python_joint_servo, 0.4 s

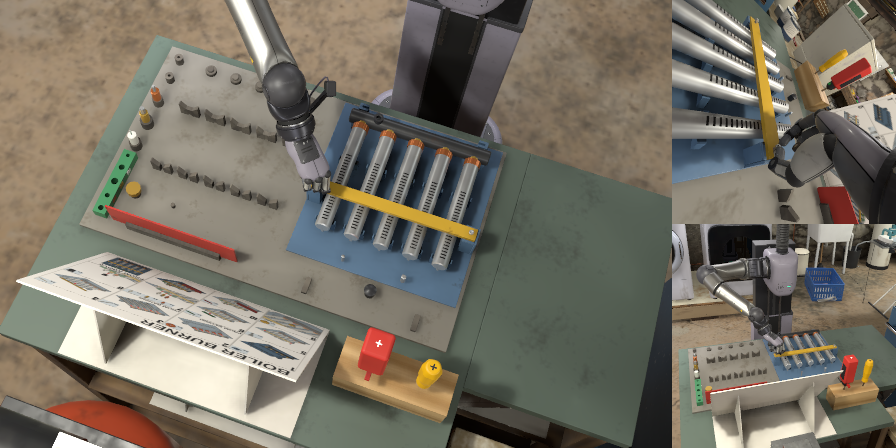R joints 113 63 49 113 -91 -29 3, 489 -144 70, 4 2 -100, 71 70 4, 0, tips 15 31 90, 15 47 92, 5 37 56, -8 35 50. Torso joints 820. Base. Camera 1071 61 1344, -37 -11 -92, -33 94 3
arm.servo_j([1.969, 1.095, 0.864, 1.970, -1.596, -0.498, 0.059])
arm.gripper.move(0.000)
arm.move_thumb(0.015, 0.031, 0.090)
arm.move_index(0.015, 0.047, 0.092)
arm.move_middle(0.005, 0.037, 0.056)
arm.move_ring(-0.008, 0.035, 0.050)
torso.move(0.820)
base.move(0.000, 0.000, 0.000)

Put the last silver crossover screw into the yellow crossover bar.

arm.servo_j([1.968, 1.095, 0.863, 1.969, -1.597, -0.495, 0.059])
arm.gripper.move(0.005)
arm.move_thumb(0.015, 0.025, 0.091)
arm.move_index(0.014, 0.053, 0.092)
arm.move_middle(0.005, 0.037, 0.055)
arm.move_ring(-0.008, 0.035, 0.049)
